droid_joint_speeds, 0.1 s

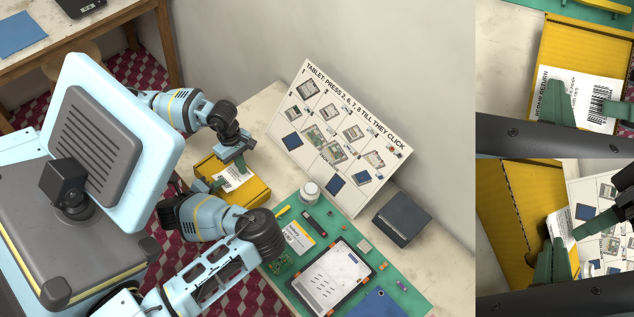R joints 126 7 -123 125 -161 95 39, 486 -1 79, 90 11 -42, 43 1 90, 0. L joints 103 17 -71 82 -96 80 -31, 566 -10 88, 1 -42 -91, -100 1 -2, 0. Torso joints 375. Base. Camera 146 -500 1261, 32 39 -86, 77 -64 0

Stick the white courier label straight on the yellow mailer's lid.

[0.00, 0.01, 0.00, -0.01, 0.00, -0.01, 0.00, 1.00, -0.04, -0.07, -0.03, -0.16, -0.03, -0.06, -0.10, 1.00, 0.000, 0.000, 0.000, 0.00]
